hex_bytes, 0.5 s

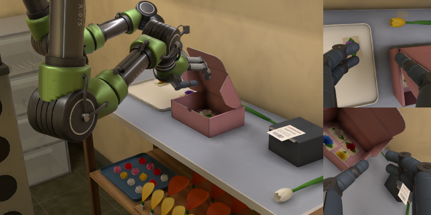R 83 457 1250, 66 48 57, 69 -69 -22, 26, tips 0 -22 145, 12 21 147, -12 21 146. L 71 528 1534, 52 85 12, 40 -11 -91, 55, tips 0 36 145, 12 -35 147, -12 -36 147. Base. Camera 651, -2 40 92, 100 4 0

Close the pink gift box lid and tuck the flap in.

C1B8CD7F282B72D226CBC800800800800800800800800800959D199E270B4AA757910800800800800800800800800800800800800
